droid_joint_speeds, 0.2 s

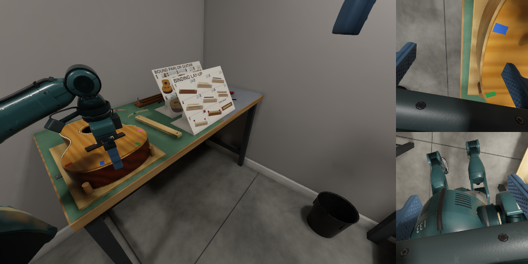R joints 161 25 -105 88 -26 110 -114, 272 -94 467, 0 0 -100, 0 -100 0, 110. L joints 64 78 -46 118 95 -109 3, 359 371 157, -1 -1 -100, 57 82 -1, 110. Torso joints 370. Base. Camera 114 27 457, 79 26 -56, 31 -95 0

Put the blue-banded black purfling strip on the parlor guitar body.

[0.00, -0.01, 0.00, -0.01, 0.00, 0.00, 0.00, 0.00, 0.00, 0.00, 0.00, 0.00, 0.00, 0.00, -0.01, 0.00, 0.000, -0.107, 0.185, -0.26]
